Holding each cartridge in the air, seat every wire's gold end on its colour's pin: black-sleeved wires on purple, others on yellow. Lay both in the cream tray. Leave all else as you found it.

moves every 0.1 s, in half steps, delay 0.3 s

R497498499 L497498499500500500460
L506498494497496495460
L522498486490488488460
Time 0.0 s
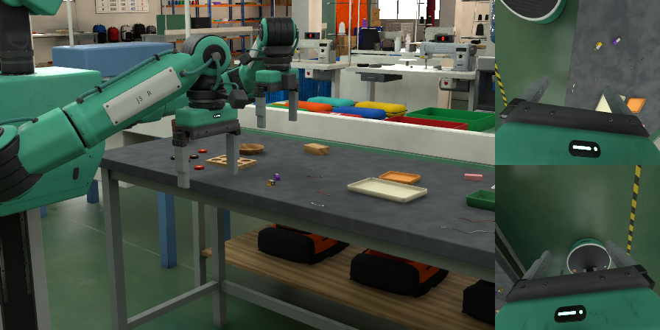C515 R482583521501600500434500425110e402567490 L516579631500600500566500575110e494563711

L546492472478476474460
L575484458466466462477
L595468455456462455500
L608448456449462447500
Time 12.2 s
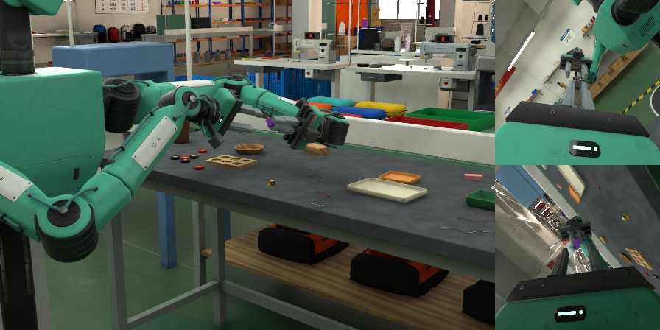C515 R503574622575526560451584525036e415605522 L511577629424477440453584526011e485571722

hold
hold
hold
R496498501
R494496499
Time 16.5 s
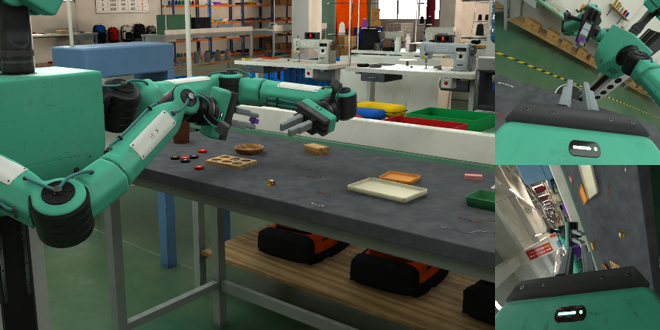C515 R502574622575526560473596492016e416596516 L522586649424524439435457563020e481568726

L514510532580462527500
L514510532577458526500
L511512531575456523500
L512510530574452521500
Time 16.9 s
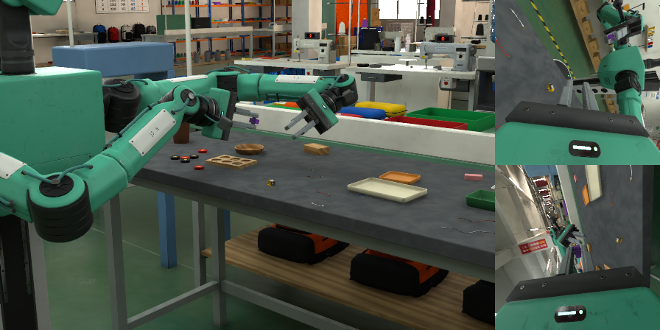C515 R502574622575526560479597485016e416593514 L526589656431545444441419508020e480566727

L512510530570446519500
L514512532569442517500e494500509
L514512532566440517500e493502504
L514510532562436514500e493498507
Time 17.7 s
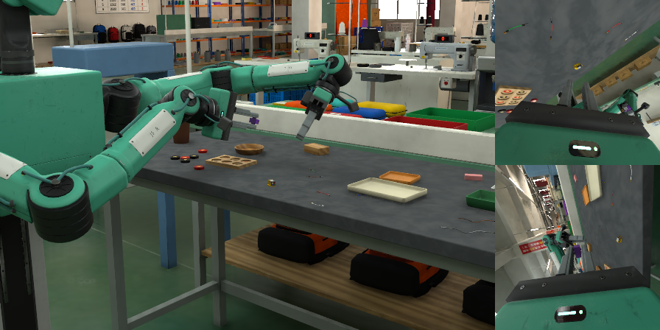C515 R502574622575526561479597485016e416593514 L533595671453579461510461408020e476564731

L516516532547424503500
L516520535545420499500
L514520536540418495500
L514522536536418493500
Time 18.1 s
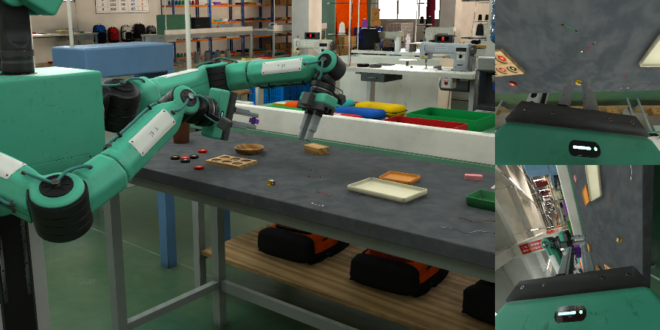C515 R502574622575526560479597485016e416593514 L537599678467591473561499421020e472561733

L516528535534416490500e480486510
L516534535530416488500e482488509
L514540532525420486500e484488508
L508546523519430485500
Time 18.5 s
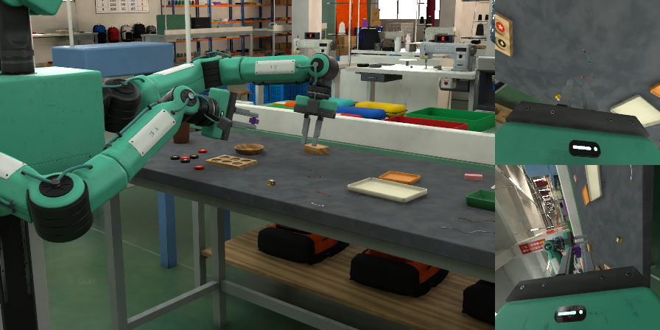C515 R502574622575526560479597485016e416593514 L540604686484598487596512475020e467556736

L503546512513450487500
L499538503506478494500
L498524501
L497510499500500500500
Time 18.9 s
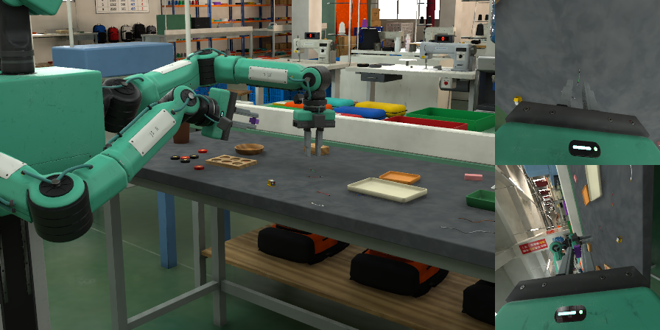C515 R502574622575526560479597485016e416593514 L543614692499600499595502532020e463553738

hold
L497496499
hold
hold
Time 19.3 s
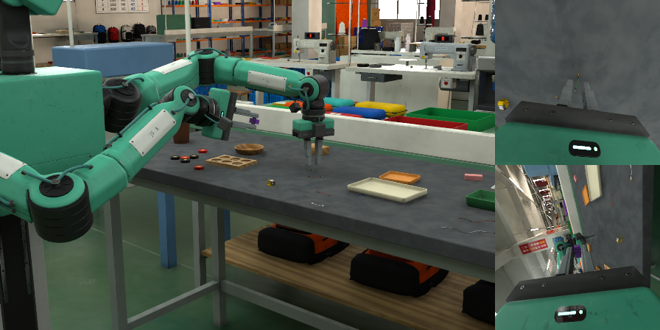C515 R502574622575526560479597485016e416593514 L544619692500600500593500537020e463553738

L497500499500498500500
L498510501500486500500
L498518501500476500500
L500520500500478500500
L498516501500486500500
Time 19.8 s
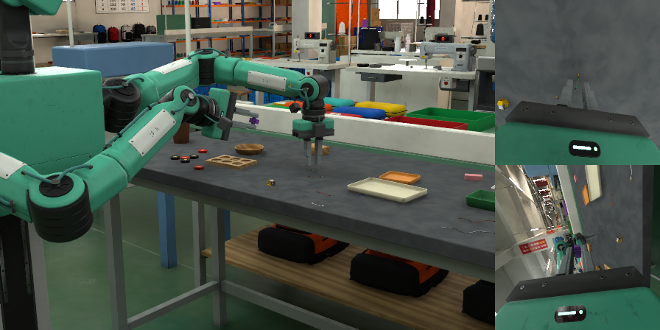C515 R502574622575526560479597485016e416593514 L544620692500600500592500539020e463553738

L498508501499494498500
L497502499499498498500
L497504499
hold
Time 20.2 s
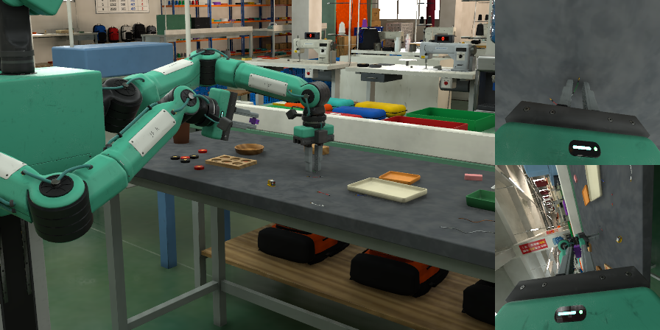C515 R502574622575526560479597485016e416593514 L544624693500600500586500551019e464553737

L497502499
hold
hold
hold
L497502499500500500480
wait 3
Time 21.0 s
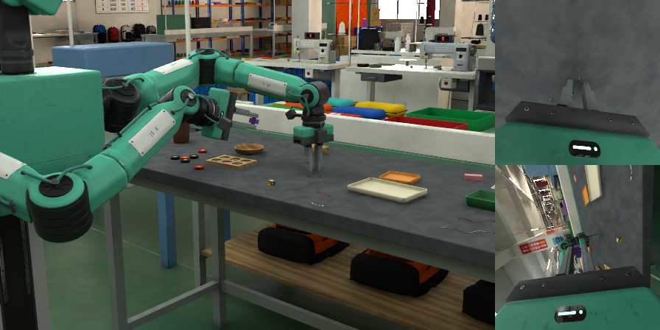C515 R502574622575526560479597485016e416593514 L544624693501600500586500552020e464552737

R497498499
hold
hold
hold
hold
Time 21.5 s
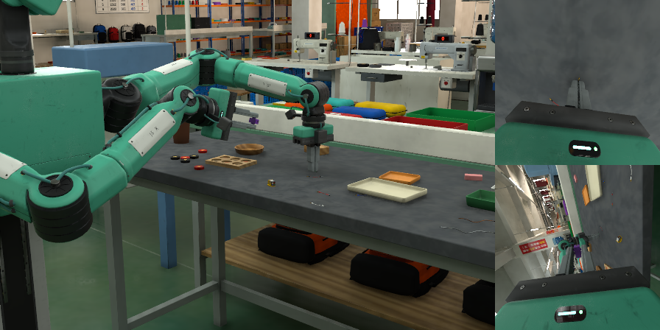C515 R502574622575526560479597485016e416593514 L544624693500600500586500552002e464552737

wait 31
L497482499
L496458498498506501500
L488428489493530507500
L476408478484556513500
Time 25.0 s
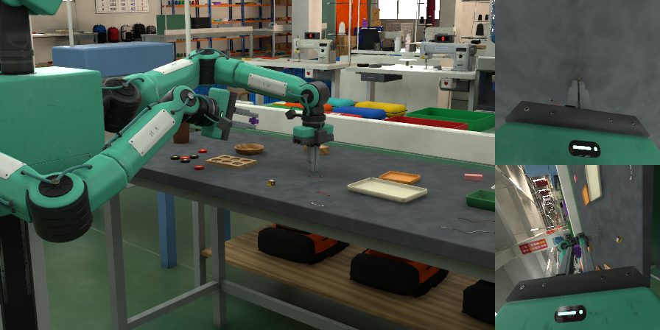C515 R502574622575526560479597485016e416593514 L544624693500600500586500552002e464553737

L465410465478572514500
L458422458474580515500e516522495
L455434453470584512500
L455444453466584510500
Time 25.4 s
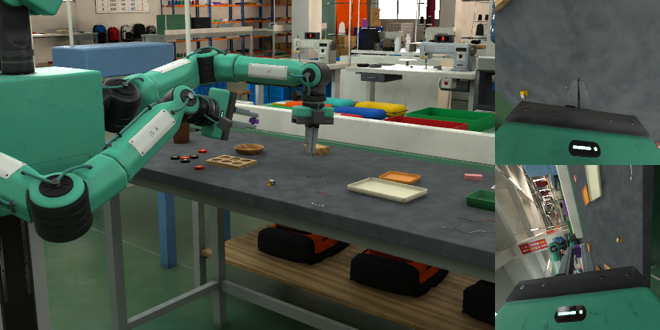C515 R502574622575526560479597485016e416593514 L542610690494600495595507531002e463552738

L453450454462582508500
L455454453457580504500
L457456456453578502500
L455456457450576499500
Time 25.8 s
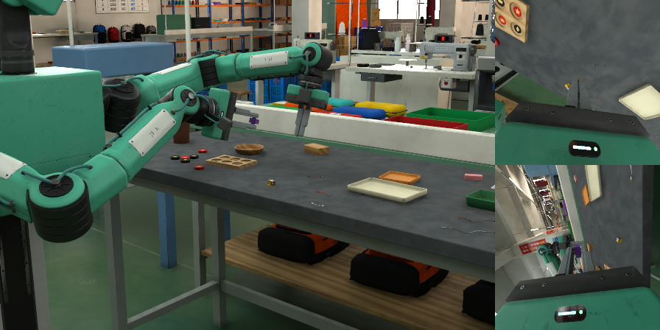C515 R502574622575526560479597485016e416593514 L533595680477596482593516467002e466556737

L456458455447572496500
L456458455445570493500e514520493
L453458454441568491500
L451458451437564488500
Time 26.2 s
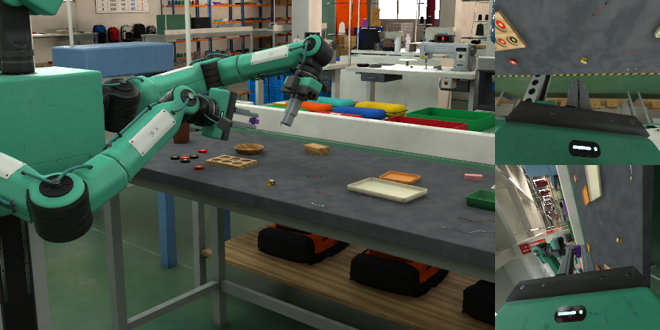C515 R502574622575526560479597485016e416593514 L522585669458585467551491414002e468558736

L451458446435560488500
L448460443434558486500
L442466430429554482500
L440474422430548481500
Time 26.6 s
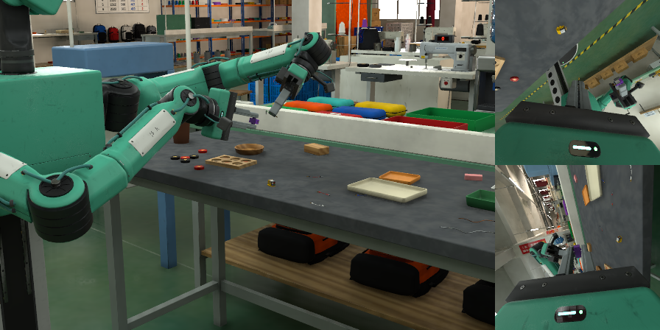C515 R502574622575526560479597485016e416593514 L512576659445571456502449414002e470561735

L444494422445534486500
L454512425466520491500
L466518444482510495500
L480516465494502499500
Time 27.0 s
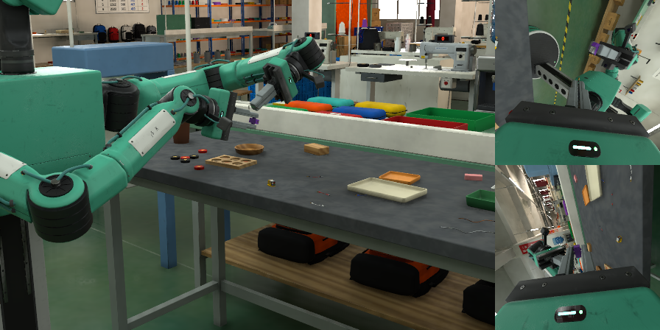C515 R502574622575526560479597485016e416593514 L500570643434554448466416457002e471563734

L490508485
hold
hold
hold
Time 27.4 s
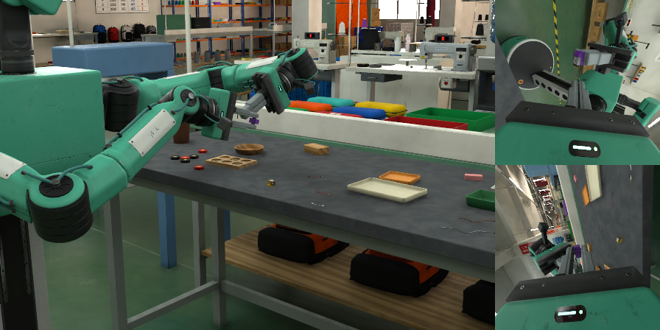C515 R502574622575526560479597485016e416593514 L494573633431550447461413469002e474564732

hold
hold
L497498499
hold
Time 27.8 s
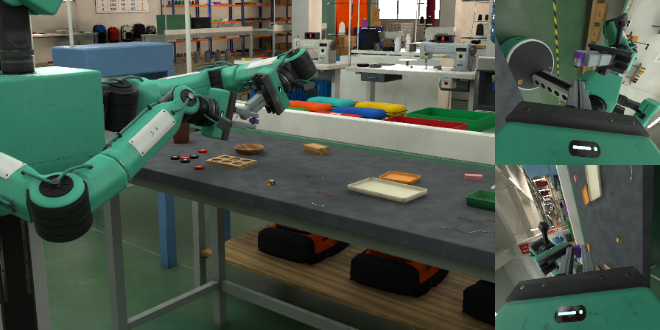C515 R502574622575526560479597485016e416593514 L494574632431549447461413469002e474564732

hold
hold
hold
hold
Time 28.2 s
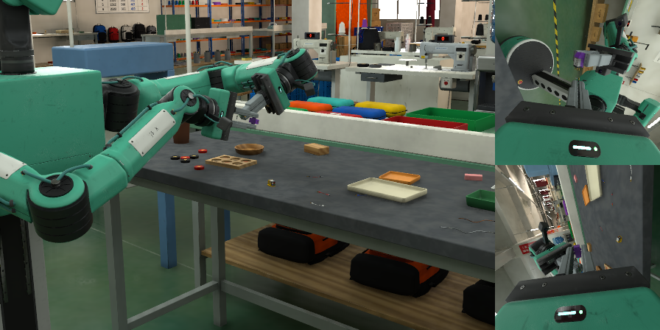C515 R502574622575526560479597485016e416593514 L494574632431549447461413469002e474564732

hold
hold
hold
hold
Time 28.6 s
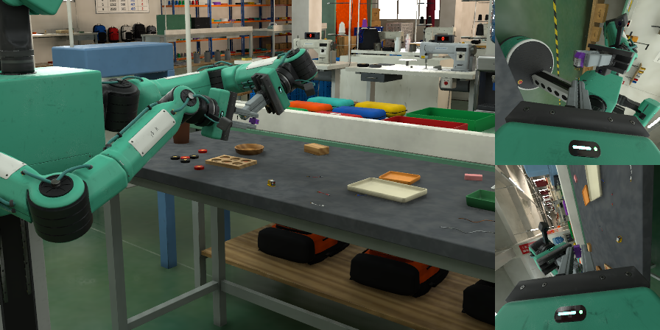C515 R502574622575526560479597485016e416593514 L494574632431550447461413469002e474564732

hold
hold
hold
L501502494
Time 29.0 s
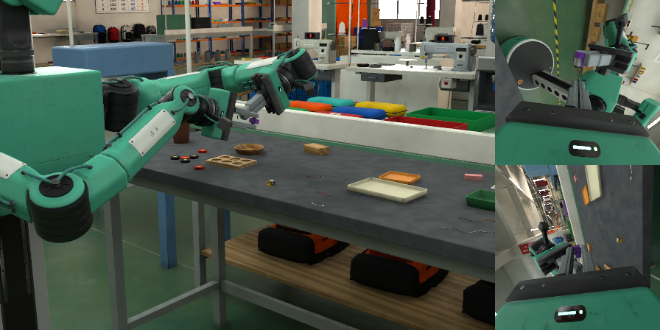C515 R502574622575526560479597485016e416593514 L494574632431550447461413469002e474564732

L505504492
L505502492
L505500492
L503498493
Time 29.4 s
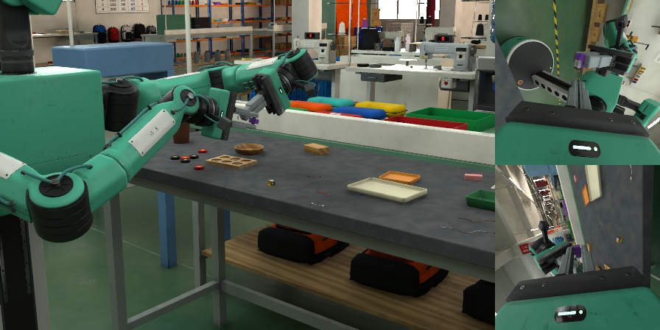C515 R502574622575526560479597485016e416593514 L495574631431549447461413469002e475564731

L501498494
L501498494
L501498494
L501498494
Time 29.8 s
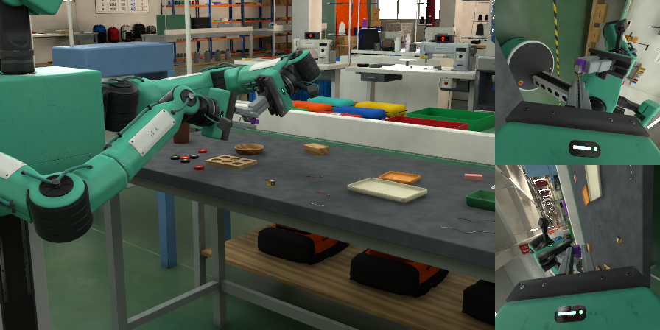C515 R502574622575526560479597485016e416593514 L496575630431549447462413469002e476565730

L503498493
L503498491
L503498491
hold
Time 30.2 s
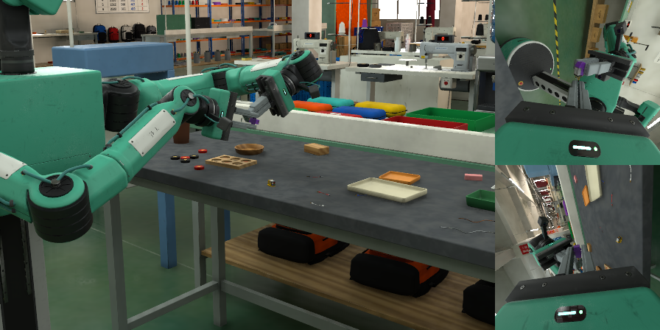C515 R502574621576526560479597485016e416593514 L497575629431550447461413469002e478565729

hold
hold
hold
hold
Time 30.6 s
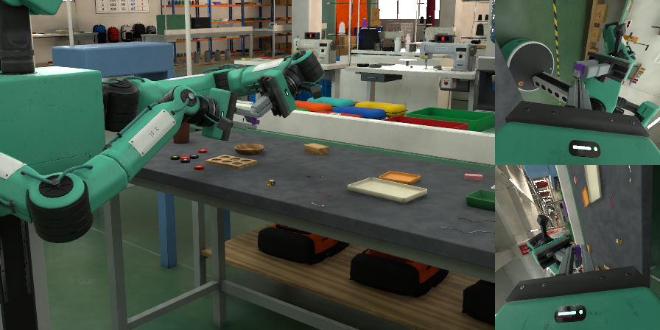C515 R503574621576526560479597485016e416593514 L498575628431550447461413469002e479566728

hold
hold
hold
hold
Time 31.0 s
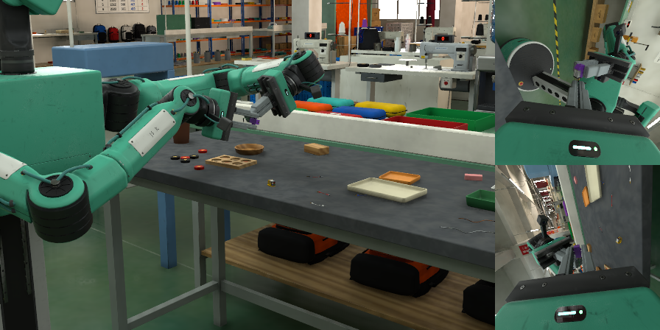C515 R503574621576526560479597485016e416593514 L498575628431550447461413469002e479566728

hold
hold
hold
hold
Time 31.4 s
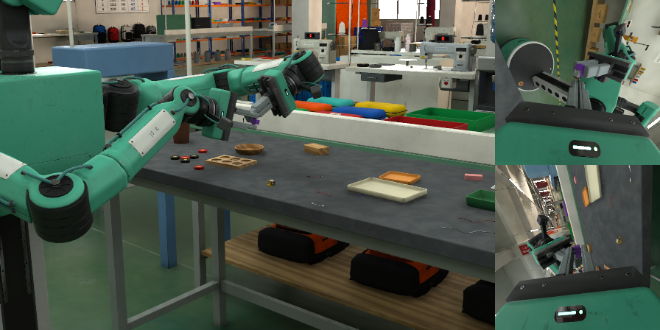C515 R503574621576526560479597485016e416593514 L498575628431550447461413469002e479566728

hold
hold
hold
hold
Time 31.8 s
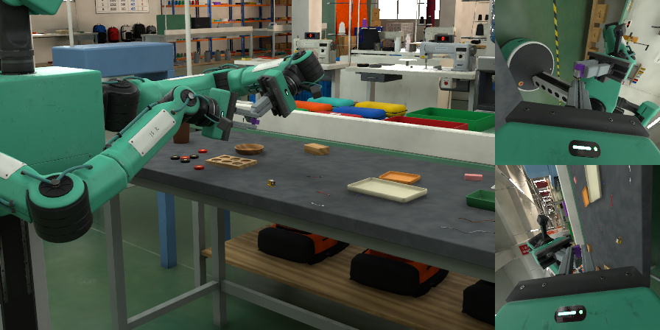C515 R503574621576526560479597485016e416593514 L498575628431550447461413469002e479566728

hold
hold
L497498499
L496498501500498500510
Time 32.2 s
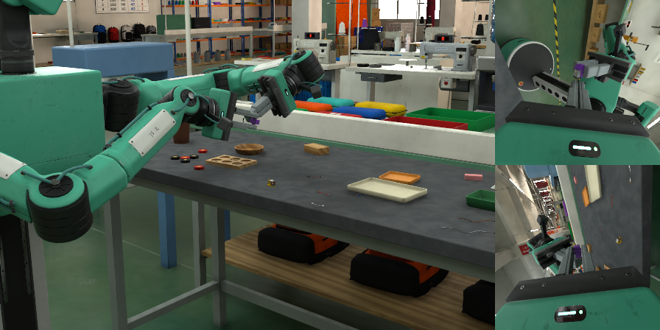C515 R503574621576526560479597485016e416593514 L498575628431550447461413469002e479566728

L496498501500498500507
hold
hold
L498496501
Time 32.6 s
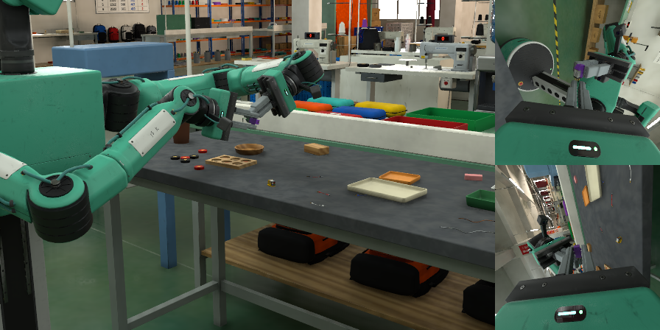C515 R502574622576526560479597485016e416593514 L498575628431549447462413469010e479566728

L505488516
L516480532498502497500
L535482558490512478500
L553492578482526457513
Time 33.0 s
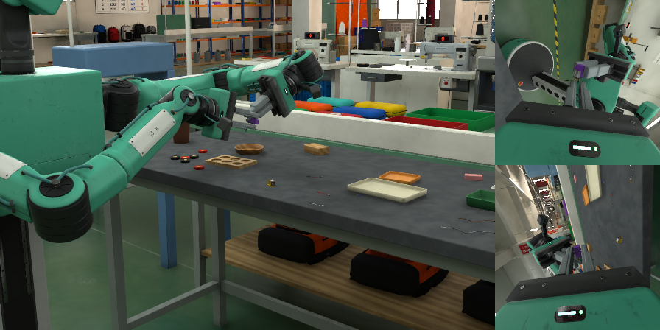C515 R502574622575526560479597485016e416593514 L498574629431549447462413469007e478565728

L559512579476540444500
L560530571472552435500
L554542558474558431500
L548546552477562432500
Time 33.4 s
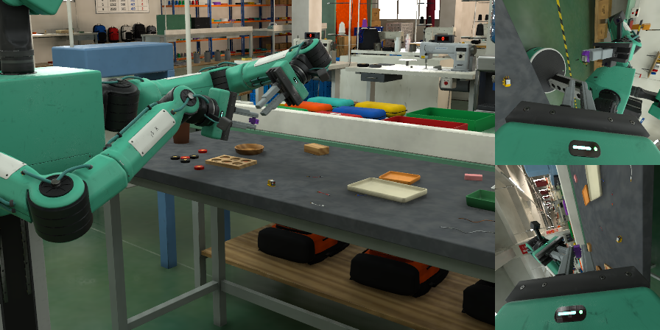C515 R502574622575526561479597485016e416593514 L508572643436559450440422484020e477565730

L545546547480568437500
L545546543484572439500e503506501
L543548541489574443500e499508503
L541548540493576445500
